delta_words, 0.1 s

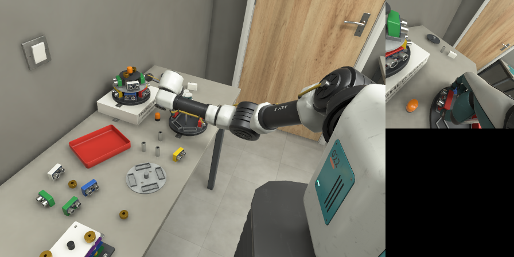R -19 679 974, -5 100 7, 41 -4 91, 29, tips 14 16 125, 15 73 125, 6 45 63, -10 43 56, -22 42 51. Base. Camera 737, 5 63 78, 100 -7 0

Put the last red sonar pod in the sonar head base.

R right 1 down 4 near 1 tipaway 2 tipleft 2 close 15t501512498i501488498m500500500r500500500l500500500 B500500500
